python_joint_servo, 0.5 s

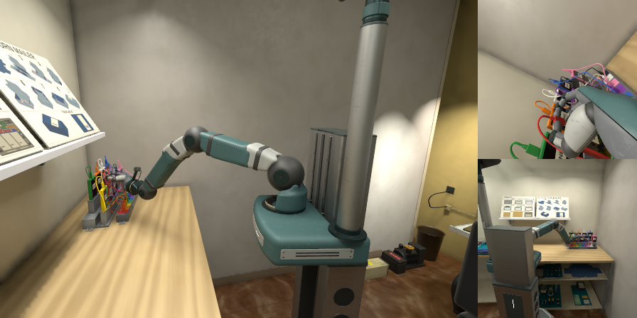R joints 29 70 69 -54 106, 796 -369 193, 96 13 24, 18 -97 -17, 0, tips 15 38 106, 23 57 108, 6 44 64. Torso joints 650. Base. Camera 251 696 501, -6 -98 -20, -100 6 3
arm.servo_j([0.499, 1.218, 1.210, -0.943, 1.856])
arm.gripper.move(0.000)
arm.move_thumb(0.015, 0.038, 0.106)
arm.move_index(0.023, 0.057, 0.108)
arm.move_middle(0.006, 0.044, 0.064)
torso.move(0.650)
base.move(0.000, 0.000, 0.000)

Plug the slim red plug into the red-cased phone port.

arm.servo_j([0.502, 1.265, 1.145, -0.953, 1.896])
arm.move_thumb(0.019, 0.050, 0.099)
arm.move_index(0.020, 0.045, 0.101)
